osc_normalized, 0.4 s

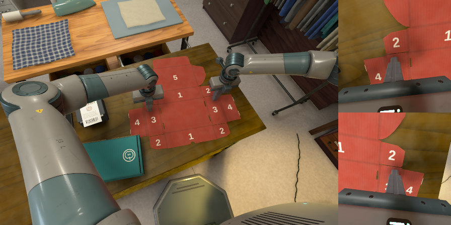R 590 -157 15, 0 0 -100, 0 -100 0, 0. L 593 188 15, 0 0 -100, 0 -100 0, 0. Base. Camera 214 212 781, 40 -14 -91, -21 -98 5

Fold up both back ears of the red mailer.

[-0.011, -0.174, -0.001, 0.000, 0.000, 0.000, 1.00, -0.015, -0.178, 0.009, 0.000, 0.000, 0.000, 1.00, 0.001, 0.002, 0.001]
